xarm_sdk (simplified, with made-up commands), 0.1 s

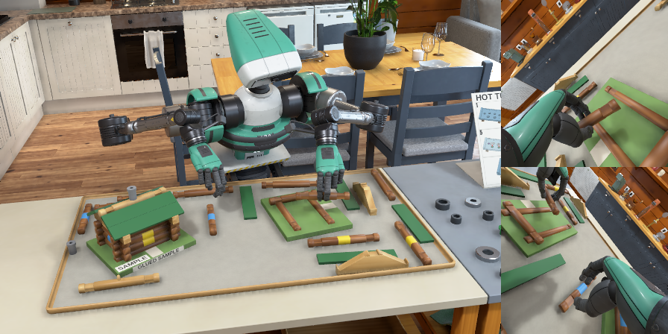R 480 -300 910, 0 -1 -100, 98 19 0, 32, tips 15 23 125, 23 70 126, 6 70 125, -10 40 66, -22 39 60. L 641 -31 906, 0 -1 -100, -92 38 -1, 15, tips 15 -32 124, 24 -61 125, 7 -62 125, -11 -43 56, -22 -42 51. Base. Camera 1822 -694 1627, -85 32 -42, 37 93 -4
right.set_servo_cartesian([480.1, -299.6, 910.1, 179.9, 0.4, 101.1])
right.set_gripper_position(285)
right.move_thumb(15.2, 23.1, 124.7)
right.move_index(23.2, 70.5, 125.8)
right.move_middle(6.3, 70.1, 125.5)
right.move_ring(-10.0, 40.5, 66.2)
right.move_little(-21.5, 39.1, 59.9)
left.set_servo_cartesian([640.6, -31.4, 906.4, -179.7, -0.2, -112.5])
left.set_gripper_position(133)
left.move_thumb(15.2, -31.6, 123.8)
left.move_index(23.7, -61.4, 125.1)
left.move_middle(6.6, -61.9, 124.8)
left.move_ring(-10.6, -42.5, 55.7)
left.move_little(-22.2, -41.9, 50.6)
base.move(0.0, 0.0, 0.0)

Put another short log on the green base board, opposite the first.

right.set_servo_cartesian([479.6, -301.9, 906.7, 180.3, 0.4, 101.6])
right.set_gripper_position(284)
right.move_thumb(15.0, 23.2, 124.7)
right.move_index(23.2, 70.4, 125.8)
right.move_middle(6.3, 70.8, 125.5)
right.move_ring(-10.1, 40.3, 65.6)
right.move_little(-21.3, 39.1, 59.9)
left.set_servo_cartesian([655.9, -58.7, 894.9, -179.2, 0.0, -103.0])
left.set_gripper_position(3)
left.move_thumb(16.4, -47.9, 118.5)
left.move_index(22.0, -53.2, 122.6)
left.move_middle(5.4, -54.7, 122.1)
left.move_ring(-10.8, -42.8, 55.5)
left.move_little(-21.4, -41.1, 51.3)
